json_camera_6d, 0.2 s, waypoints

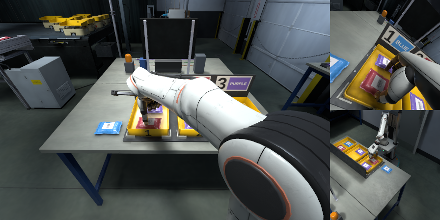R -91 24 746, 0 78 62, 6 -62 78, 57, tips 21 12 176, 21 120 178, 9 61 106, -14 57 94, -30 55 85. Base. Head 0 38. Camera 568, 0 -79 -62
{"arm": {"position": [-0.091, 0.024, 0.746], "rotation": [-0.998, -0.038, 0.048, 0.061, -0.622, 0.781], "gripper": 0.057, "thumb": [0.021, 0.012, 0.176], "index": [0.021, 0.120, 0.178], "middle": [0.009, 0.061, 0.106], "ring": [-0.014, 0.057, 0.094], "little": [-0.030, 0.055, 0.085]}, "base": [0.000, 0.000, 0.000], "head": [0.001, 0.662]}

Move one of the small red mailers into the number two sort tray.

{"arm": {"position": [-0.091, 0.027, 0.747], "rotation": [-0.998, -0.037, 0.050, 0.062, -0.622, 0.781], "gripper": 0.060, "thumb": [0.021, 0.009, 0.176], "index": [0.021, 0.124, 0.178], "middle": [0.009, 0.061, 0.106], "ring": [-0.014, 0.057, 0.094], "little": [-0.030, 0.055, 0.085]}, "base": [0.000, 0.000, 0.000], "head": [0.002, 0.664]}
